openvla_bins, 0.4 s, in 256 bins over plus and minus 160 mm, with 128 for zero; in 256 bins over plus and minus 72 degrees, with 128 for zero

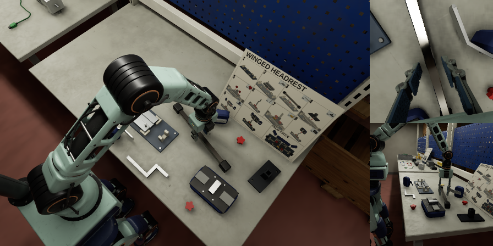R 68 47 1025, 0 43 90, 82 -52 25, 46. Base. Camera 1830, 0 -44 -90

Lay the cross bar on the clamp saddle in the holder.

128 128 128 128 128 128 11 128 128 128
